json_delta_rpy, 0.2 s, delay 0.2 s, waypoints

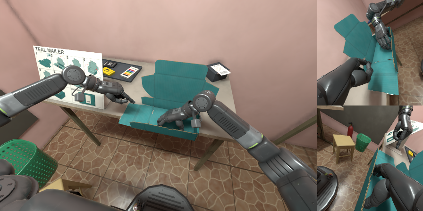R 395 45 831, -17 0 -98, 4 100 0, 88, tips 15 -5 124, 21 99 125, 4 98 126, -12 99 121, -28 99 105. L 442 301 908, 6 -12 -99, -51 85 -14, 0, tips 33 -78 95, 28 -106 124, 5 -40 64, -10 -37 59, -22 -37 54. Base. Head 14 46. Camera 100 22 1355, 63 17 -76, 24 -97 -1

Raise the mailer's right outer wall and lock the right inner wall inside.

{"right": {"position": {"x": 40.4, "y": -18.9, "z": 0.9}, "rotation": {"roll": 0.8, "pitch": -6.8, "yaw": -4.4}, "thumb": {"thumb_x": 0.7, "thumb_y": -0.3, "thumb_z": 0.4}, "index": {"index_x": 0.3, "index_y": 0.0, "index_z": 0.3}, "middle": {"middle_x": -0.5, "middle_y": -0.4, "middle_z": 0.1}, "ring": {"ring_x": 0.0, "ring_y": 0.6, "ring_z": 0.1}, "little": {"little_x": -0.1, "little_y": 0.6, "little_z": 0.1}}, "left": {"position": {"x": 77.7, "y": 31.5, "z": -32.8}, "rotation": {"roll": 0.2, "pitch": -0.2, "yaw": -1.8}, "thumb": {"thumb_x": 0.5, "thumb_y": 0.0, "thumb_z": 0.1}, "index": {"index_x": 0.9, "index_y": -5.2, "index_z": -3.1}, "middle": {"middle_x": 0.0, "middle_y": 0.0, "middle_z": -0.1}, "ring": {"ring_x": 0.0, "ring_y": -0.1, "ring_z": -0.2}, "little": {"little_x": 0.4, "little_y": -0.1, "little_z": 0.2}}, "base": {"forward": -0.1, "left": -0.3, "turn_left": 0.0}, "head": {"pan": -0.1, "tilt": -0.2}}
